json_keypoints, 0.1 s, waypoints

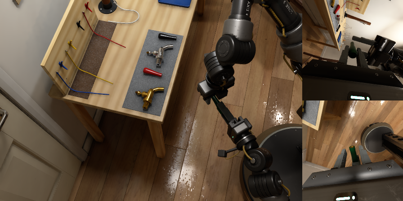R 371 -345 169, 0 3 -100, -100 3 0, 38. L 370 -302 167, -1 -100 -2, 7 -3 100, 23. Camera 711 6 1231, -13 -39 -91, -87 48 -8
{"right": {"points": [371.3, -348.8, 289.2, 400.0, -345.8, 169.1, 341.9, -344.0, 169.3]}, "left": {"points": [371.2, -182.1, 170.0, 371.6, -302.7, 188.7, 368.5, -301.6, 145.4]}}

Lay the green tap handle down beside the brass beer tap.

{"right": {"points": [371.5, -336.6, 290.0, 400.1, -333.0, 169.9, 342.0, -331.2, 170.2]}, "left": {"points": [371.2, -183.4, 169.3, 370.9, -303.6, 176.4, 369.7, -303.1, 156.4]}}
